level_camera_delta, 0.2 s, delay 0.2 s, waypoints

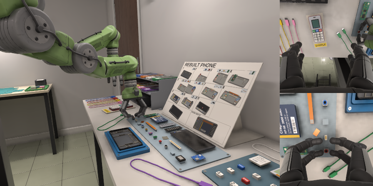R -40 285 826, 6 98 -16, -93 0 -37, 16, tips 18 -16 131, 18 16 131, -18 16 131, -18 -16 131. L -145 130 998, 0 100 0, 36 0 -93, 126, tips 18 74 147, 18 -74 147, -18 -74 147, -18 74 147. Base. Camera 303, -1 19 98, 100 5 0

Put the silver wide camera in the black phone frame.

R500503500500500500501t500501500i500499500m500499500r500501500 L500500500500500500500 B500500500
